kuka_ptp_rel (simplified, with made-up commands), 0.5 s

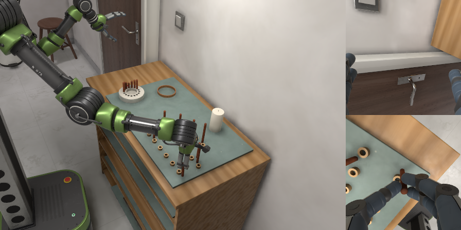R joints 37 38 55 40 -89 95, 616 -529 958, 1 0 -100, -66 -75 0, 3, tips 0 -11 145, 12 6 146, -12 11 147. L joints 12 2 132 0 -106 0, 576 325 1161, 91 19 -38, -37 -8 -93, 126, tips 0 75 145, 12 -74 147, -12 -74 147. Torso joints 731. Base. Camera 229 -1209 1825, 33 70 -63, 92 -37 6

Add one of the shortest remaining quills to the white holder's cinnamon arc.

R: PTP_REL {A1 -3.54, A2 -4.25, A3 20.33, A4 0.14, A5 -10.45, A6 13.33}
R: GRIP(0.0)
